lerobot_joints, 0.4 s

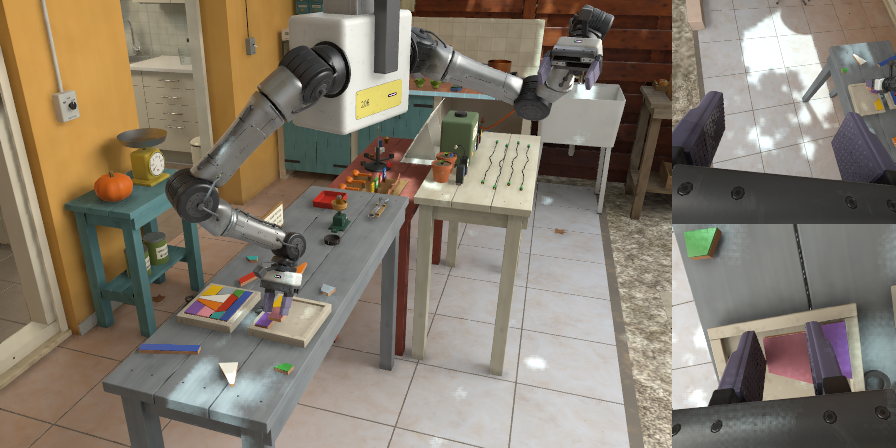R joints -31 46 -60 109 -25 -83 -25, -10 -323 944, 14 -48 -87, -96 -28 0, 37. L joints 62 31 -31 103 -80 88 -27, 517 104 1542, 1 -82 -57, -100 0 -1, 94. Torso joints 689. Base. Camera 946 -1261 1801, -57 71 -42, 78 62 -1
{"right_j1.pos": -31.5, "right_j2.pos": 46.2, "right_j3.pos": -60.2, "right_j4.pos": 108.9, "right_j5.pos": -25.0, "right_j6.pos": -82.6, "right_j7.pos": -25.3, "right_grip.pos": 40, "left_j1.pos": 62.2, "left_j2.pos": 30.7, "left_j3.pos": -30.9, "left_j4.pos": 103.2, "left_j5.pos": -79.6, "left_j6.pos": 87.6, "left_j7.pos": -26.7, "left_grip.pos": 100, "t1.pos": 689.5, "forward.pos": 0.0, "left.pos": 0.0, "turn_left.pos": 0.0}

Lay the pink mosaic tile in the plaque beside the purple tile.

{"right_j1.pos": -29.0, "right_j2.pos": 43.8, "right_j3.pos": -59.9, "right_j4.pos": 105.8, "right_j5.pos": -20.2, "right_j6.pos": -83.6, "right_j7.pos": -29.6, "right_grip.pos": 0, "left_j1.pos": 62.1, "left_j2.pos": 30.7, "left_j3.pos": -30.9, "left_j4.pos": 103.2, "left_j5.pos": -79.6, "left_j6.pos": 87.5, "left_j7.pos": -26.7, "left_grip.pos": 100, "t1.pos": 689.5, "forward.pos": 0.0, "left.pos": 0.3, "turn_left.pos": 0.0}
